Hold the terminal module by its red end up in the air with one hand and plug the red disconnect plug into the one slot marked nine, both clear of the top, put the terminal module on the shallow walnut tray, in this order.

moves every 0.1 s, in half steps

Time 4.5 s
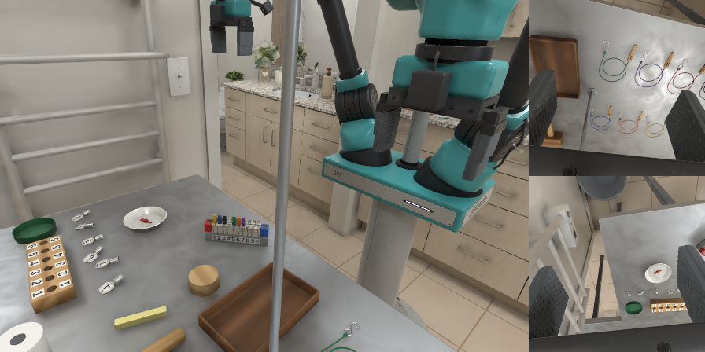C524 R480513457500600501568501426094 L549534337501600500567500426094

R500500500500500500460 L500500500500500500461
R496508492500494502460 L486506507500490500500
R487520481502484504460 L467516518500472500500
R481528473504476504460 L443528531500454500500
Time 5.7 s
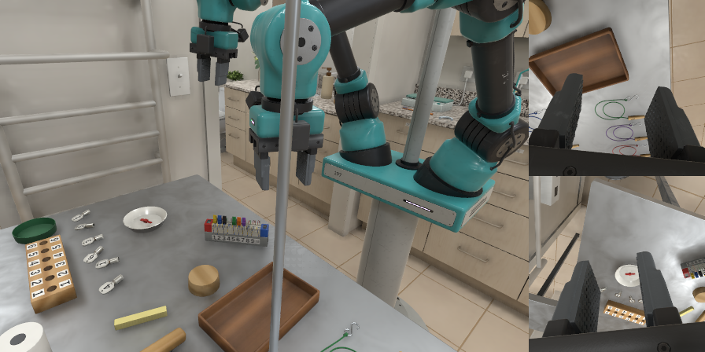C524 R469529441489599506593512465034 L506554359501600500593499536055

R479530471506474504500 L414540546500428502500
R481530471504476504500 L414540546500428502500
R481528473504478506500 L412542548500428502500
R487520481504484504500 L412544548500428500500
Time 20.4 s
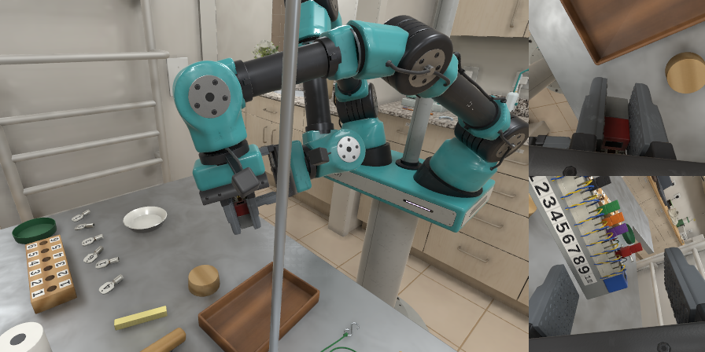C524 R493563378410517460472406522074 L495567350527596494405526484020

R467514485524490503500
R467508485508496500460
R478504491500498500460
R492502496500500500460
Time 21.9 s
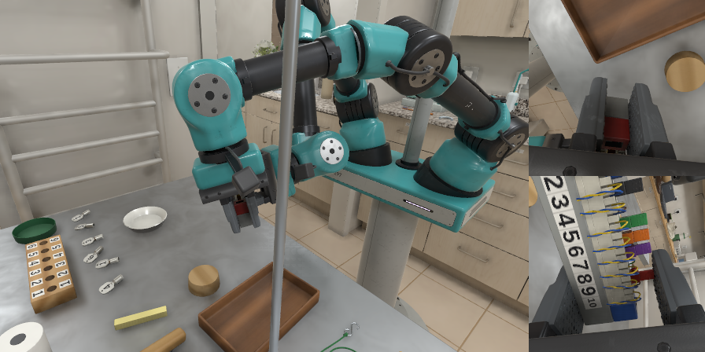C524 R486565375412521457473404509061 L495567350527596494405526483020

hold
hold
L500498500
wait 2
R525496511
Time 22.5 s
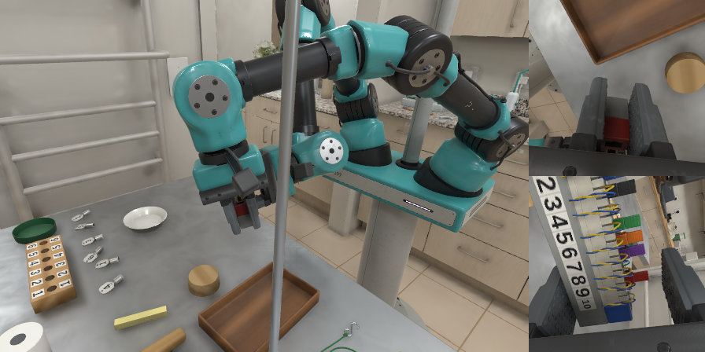C524 R486565375412520457473404510070 L495567350527596494405526483020

R549490522
R562482535
R556480548 L502500500500498500500
R523472565 L504502498496484504500
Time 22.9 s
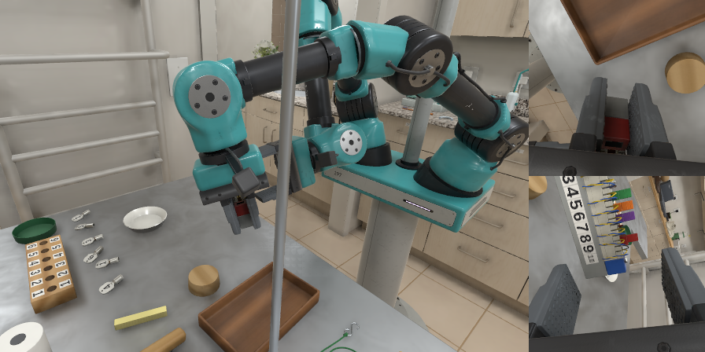C524 R498561383412520457473404510070 L495567350527596494405526483020

R485466579 L508504496492466506500
R464452582 L514506495488450511500
R461440570 L516508493489442513500
R461432562 L518508491489434513500
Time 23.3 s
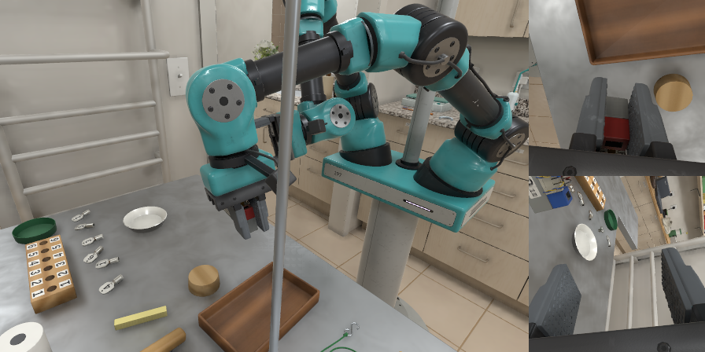C524 R493551399412520457473404510070 L498569349522597494415516449020

R464438552 L518510493489432513500
R470448543500502500500 L520508493489430513500
R477462531 L518510491491432512500
R489480515 L518510491493432512500
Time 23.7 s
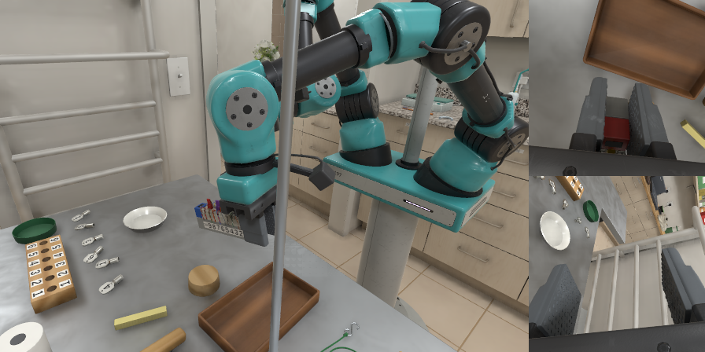C524 R486540409412521457473404510070 L502571347516599496451504413020

L518508491493430512500
R500500500 L518508491495430512500
L518508493495430512500
L520508493497428512500
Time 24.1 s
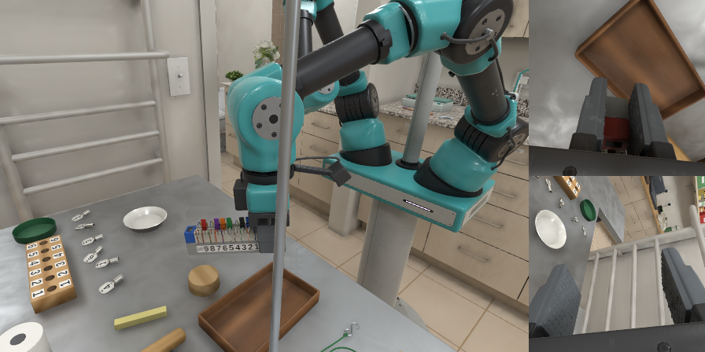C524 R486539409412520458473404510070 L506573346509600497503497400020

L518510493499432512500
L520508491499430512500
L518510491498432510500
L516524491500436508500
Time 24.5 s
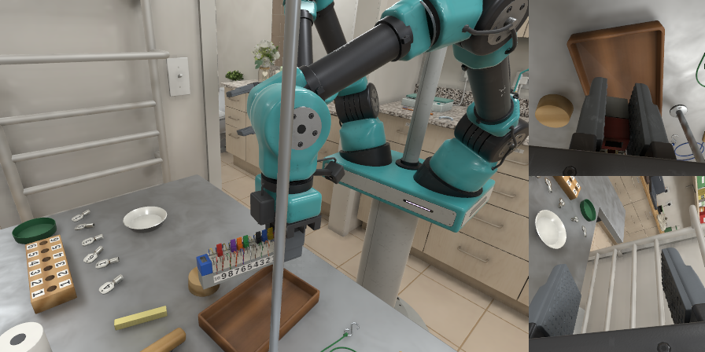C524 R486539409412520458473404510070 L510575344502600498553497415020

L514542493502446508500
L508550498502468506500
L502546500500488502500
L500530500
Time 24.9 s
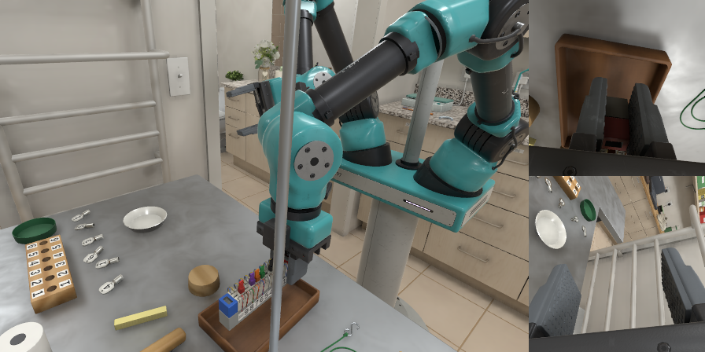C524 R486539409412521458473404510070 L512585343499600499573500432020

hold
hold
hold
L496508506
L494520510500498500500
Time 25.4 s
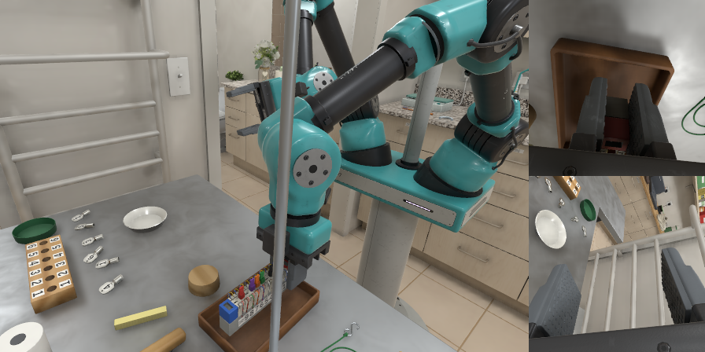C524 R486539409412520458473404510070 L512587344499600499573500432020

L494526508
L498524504
L500522500
L500518500
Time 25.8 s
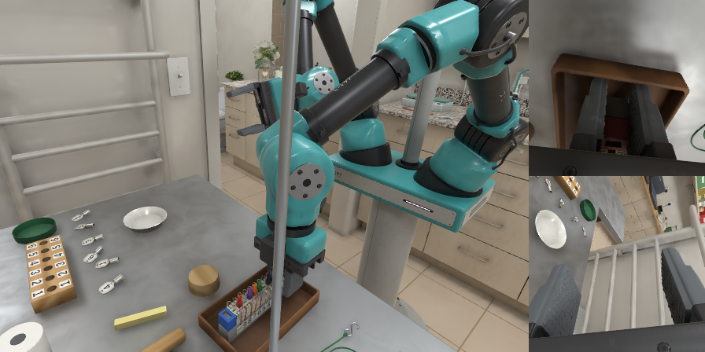C524 R486539409412520458473404510070 L511592345499600499574500432020

L500510500
hold
hold
L500502500500500500516
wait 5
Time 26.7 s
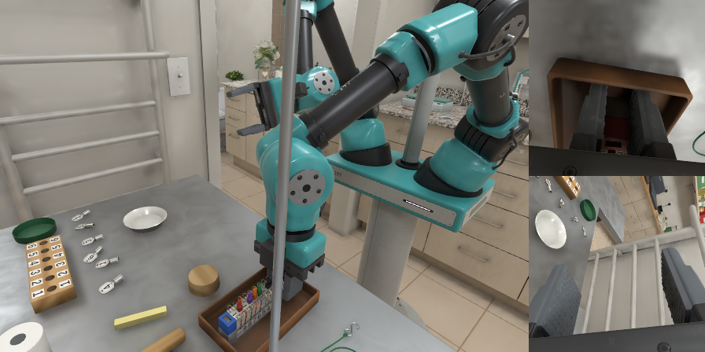C524 R486539409412520458473404510070 L511593345499600499574500432022

hold
hold
hold
hold
L500488500
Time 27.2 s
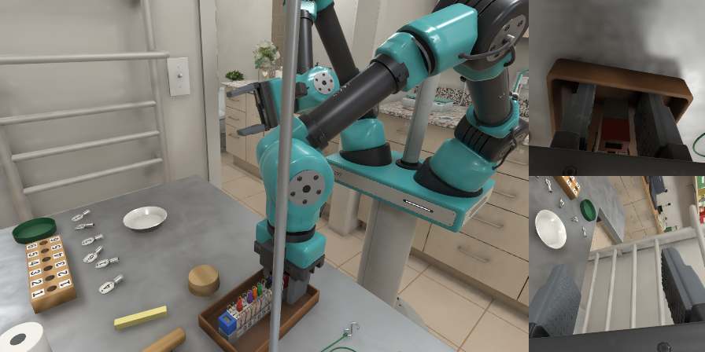C524 R486539409412520458473404510070 L511594345499600499574500432036

L500470500
L500448500
L500432500
L500418500
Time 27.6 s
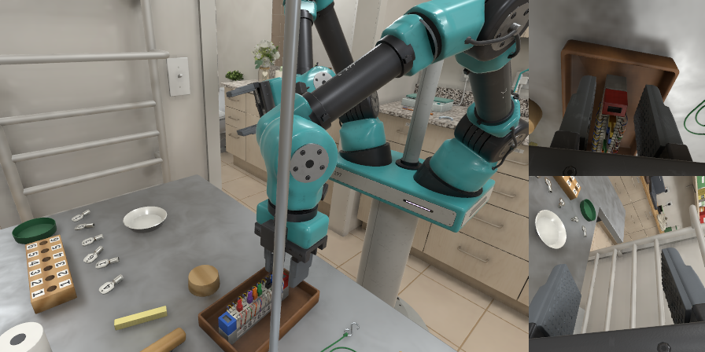C524 R486539409412520458473404510070 L511583345499600499574500432036

L500408500
L500416500
L500434500
L500460500
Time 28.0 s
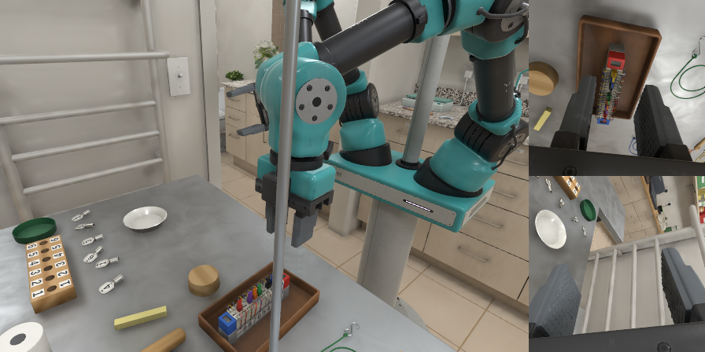C524 R486539409412520458473404510070 L511566345499600499574500432036

hold
L500498500
hold
hold
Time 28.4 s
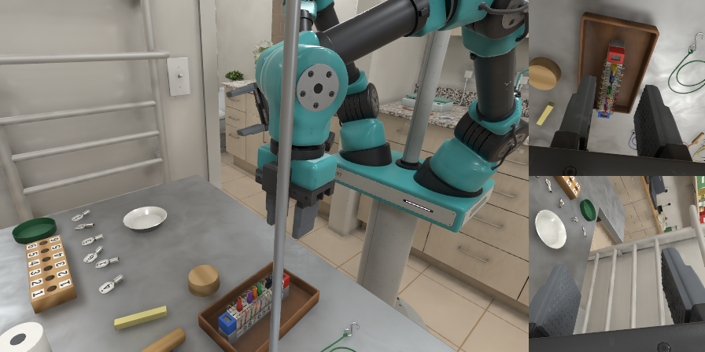C524 R486539409412520458473404510070 L511563345499600499574500432036

hold
hold
hold
hold
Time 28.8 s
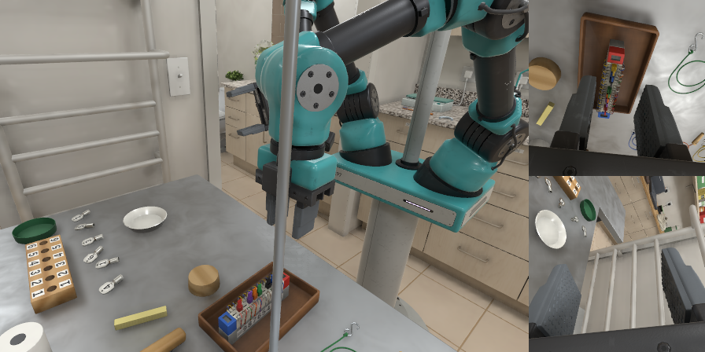C524 R486539409412520458473404510070 L511563345499600499574500432036

hold
hold
hold
hold
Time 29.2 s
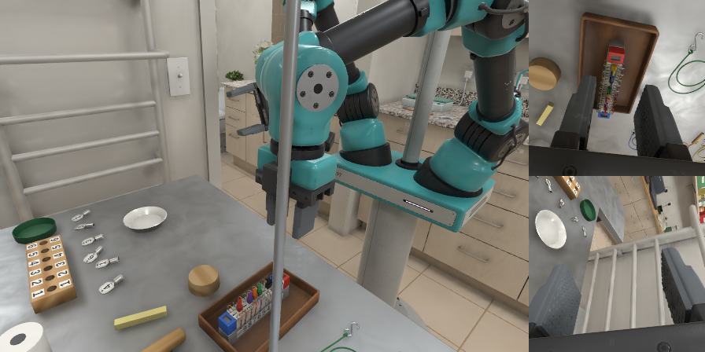C524 R486539409412520458473404510070 L511563345499600499574500432036

done
